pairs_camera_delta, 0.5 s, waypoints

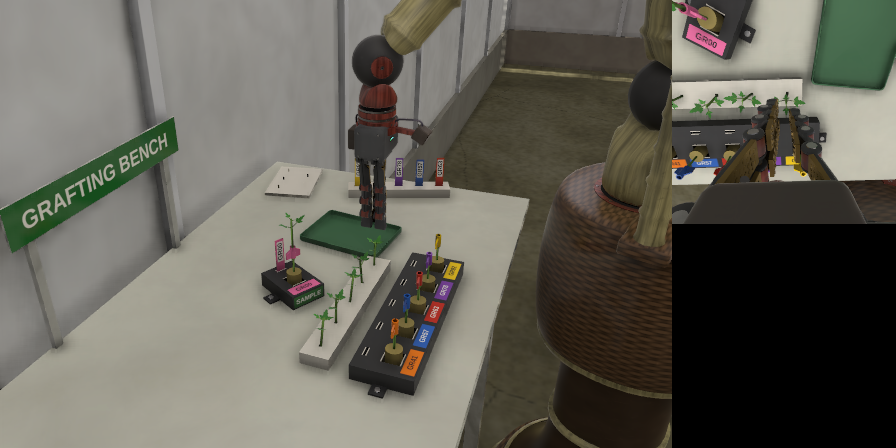R 72 -16 1153, 2 88 47, 36 -45 82, 12. Base. Camera 669, -1 -88 -48

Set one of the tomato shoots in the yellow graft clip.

position x=-6 y=+39 z=+27 rotation rx=+3.1 ry=+0.4 rz=+1.4 | base forward=+0 left=+0 turn_left=+0.0
